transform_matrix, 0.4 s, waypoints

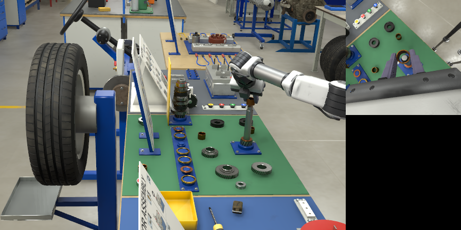R 617 -175 206, -34 -57 -74, -86 51 0, 30. Base. Camera 1024 1284 748, -8 -92 -38, -100 7 4
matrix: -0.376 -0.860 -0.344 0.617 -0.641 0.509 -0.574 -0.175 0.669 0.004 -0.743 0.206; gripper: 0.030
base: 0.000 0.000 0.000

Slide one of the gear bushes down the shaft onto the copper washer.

matrix: -0.377 -0.860 -0.343 0.616 -0.641 0.510 -0.574 -0.175 0.668 0.003 -0.744 0.119; gripper: 0.000
